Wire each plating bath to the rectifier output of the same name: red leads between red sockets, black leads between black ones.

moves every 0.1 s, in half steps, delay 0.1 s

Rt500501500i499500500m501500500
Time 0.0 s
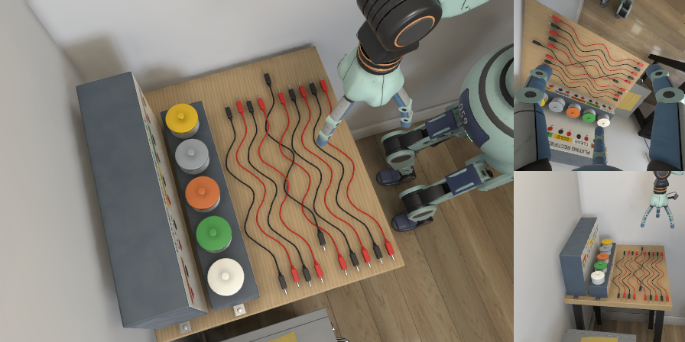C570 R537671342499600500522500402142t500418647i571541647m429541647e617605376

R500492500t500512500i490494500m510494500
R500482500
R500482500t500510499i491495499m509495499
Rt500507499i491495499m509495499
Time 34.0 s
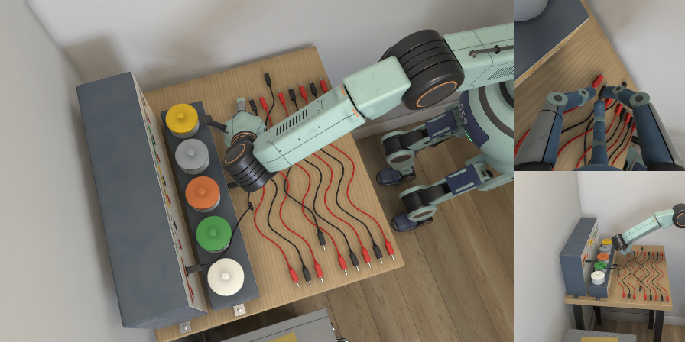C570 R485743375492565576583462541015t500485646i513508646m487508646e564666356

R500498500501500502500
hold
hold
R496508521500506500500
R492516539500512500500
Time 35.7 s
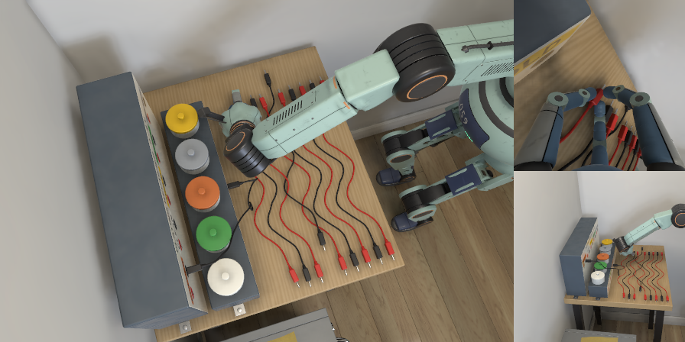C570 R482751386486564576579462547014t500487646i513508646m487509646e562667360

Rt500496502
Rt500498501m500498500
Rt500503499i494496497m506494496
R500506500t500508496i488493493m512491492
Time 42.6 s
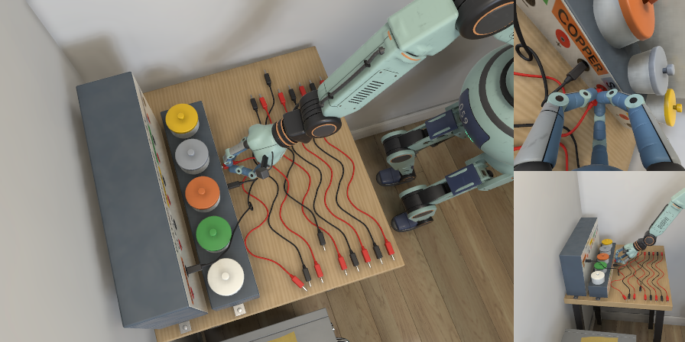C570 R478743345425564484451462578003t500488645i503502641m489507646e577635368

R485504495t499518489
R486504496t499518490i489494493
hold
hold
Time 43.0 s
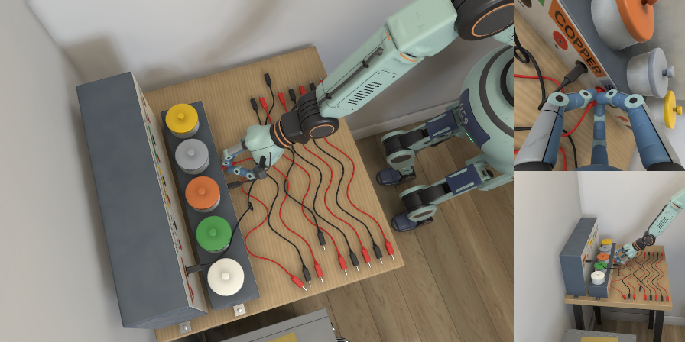C570 R477743345425564484451462578002t500488645i502501640m488507646e576636368

R493504500t500509495i495497497m511491493
R500504500t500500499i500501500m501500500
R514498504t500498500i502501500m498501500
R533488509500498500500t500498500m498501500
R558468517500490500500i502501500
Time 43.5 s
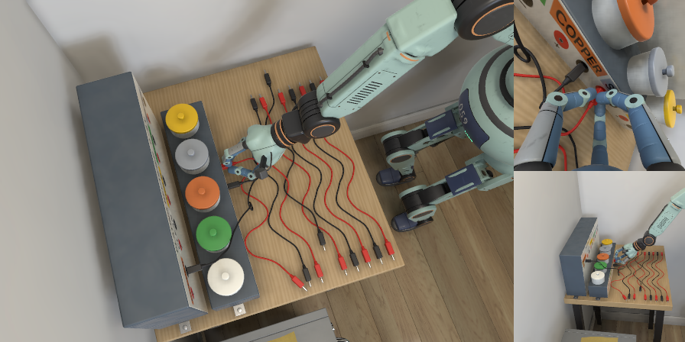C570 R478743345425564484451462578005t500486645i502501640m488509646e577635368

R574454520500482500500i503502501
R576450504500470500500t500498501i507504504m499500500
R571454482500458500500t500497501i508505505m498500500
R559464462502450499500i508505505
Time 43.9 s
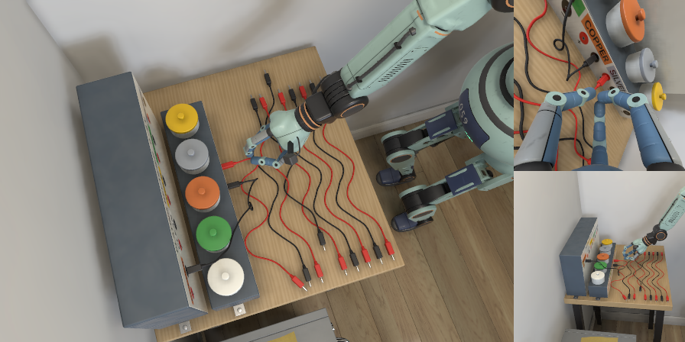C570 R493735347427564474441462571009t500485645i506503641m486509646e587624373

R546470448501448497500t500498501i506504503m499501501
R539474443499446498500
R535478445500446500500
R533480444500446500500i502501501
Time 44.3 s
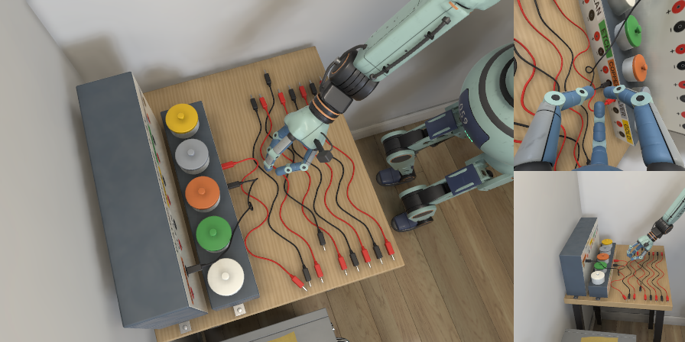C570 R504728337442564450419461545019t500482646i514508646m484509647e592619376

R526484441499446498500m501499500
R519490441499446498500t500505498i494496498m507495497
R513496442500446500500t500502500i498499500m502499500
R505500441500448500500t500507497i491495495m509495495
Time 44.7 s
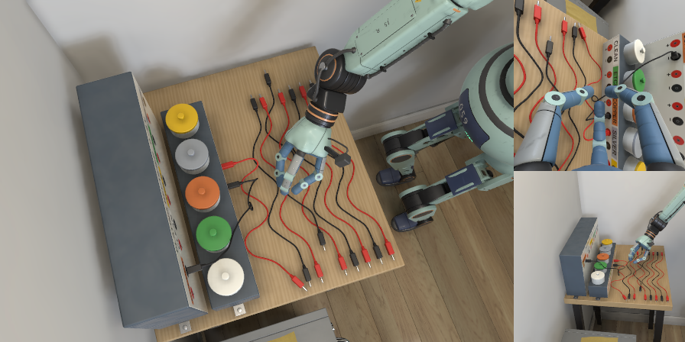C570 R511724324466564431408461510018t500483646i515509646m486508646e590620376

R500506440499448498500t500499501i501501501m499501501
R495510439499448498500m497501501
R490514439498448501500
R487516438498446501500
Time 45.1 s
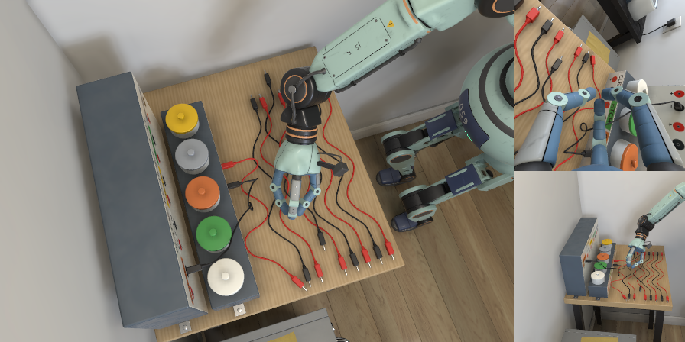C570 R512725310495565424411462474011t500485646i512507645m489507645e581630372

R486518436498448501500
R485520437500450500500
R488522442500454500500
R493536456497468499500
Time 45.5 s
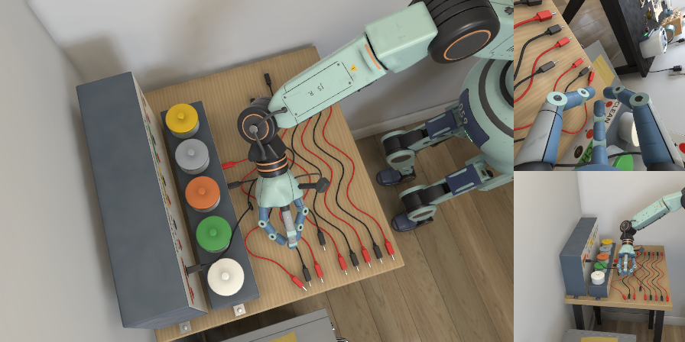C570 R510729297524565428428462442015t500484647i513508646m486508646e569649364

R497550471498482501500
R500554484498492501500
R501550490
R500532496
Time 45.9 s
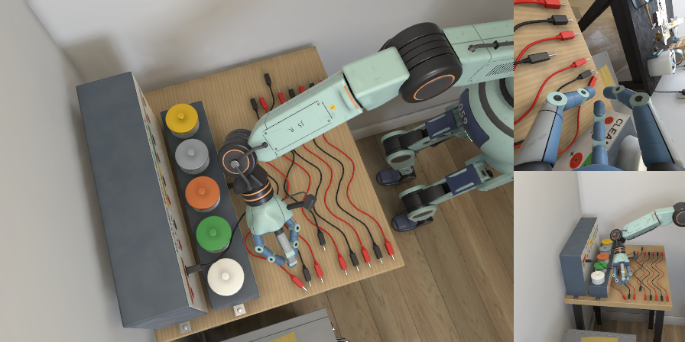C570 R510739290537565433439462430015t500484647i513508646m486508646e563667358

hold
hold
hold
hold
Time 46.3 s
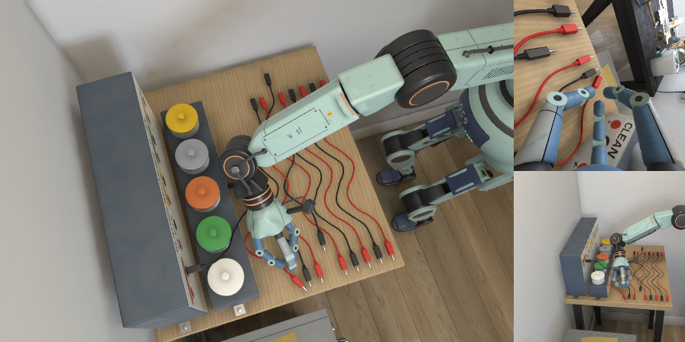C570 R510743290537564433439462430015t500484647i513508646m486508646e562669358

R507506484500498500500
R516514468500496500500
R519518461501496502500
R518518464
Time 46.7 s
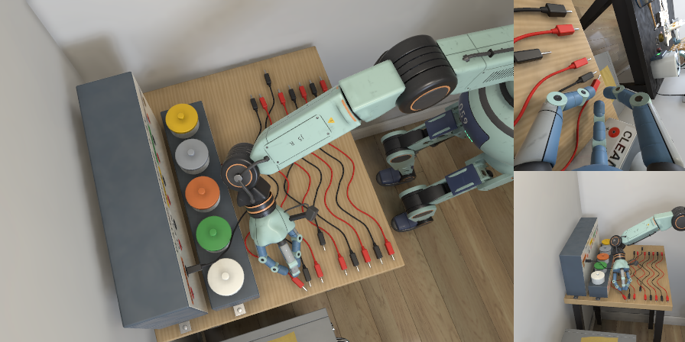C570 R512745285538564433440462429015t500484647i513508646m486508646e563670356

R512522477500498500500
R505526488500496500500
R498524492500488500500
R496518493500480500500
